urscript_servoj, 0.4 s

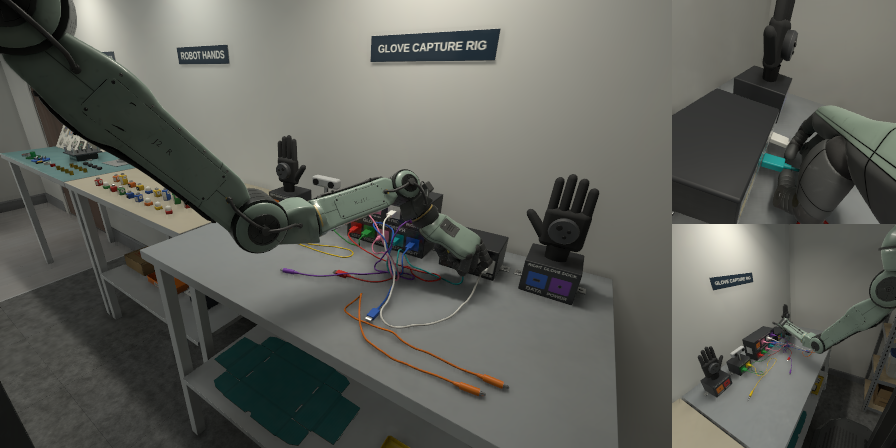R joints 24 33 65 -34 -69 82, 708 -384 27, 32 -9 -94, -9 -99 6, 4, tips 19 44 128, 23 80 131, 8 54 76, -14 52 68. Torso joints 605. Base. Camera -70 -559 467, 74 53 -40, 59 -81 1
servoj([0.4148, 0.5768, 1.1327, -0.6021, -1.2096, 1.4236])
rq_move(246)
set_thumb([0.019, 0.044, 0.128])
set_index([0.023, 0.080, 0.131])
set_middle([0.008, 0.054, 0.076])
set_ring([-0.014, 0.052, 0.068])
set_torso([0.605])
set_base([0.000, 0.000, 0.0000])

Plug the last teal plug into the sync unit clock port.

servoj([0.4256, 0.5573, 1.1662, -0.5861, -1.2058, 1.3903])
rq_move(243)
set_thumb([0.021, 0.039, 0.129])
set_index([0.024, 0.077, 0.131])
set_middle([0.008, 0.053, 0.082])
set_ring([-0.014, 0.050, 0.073])
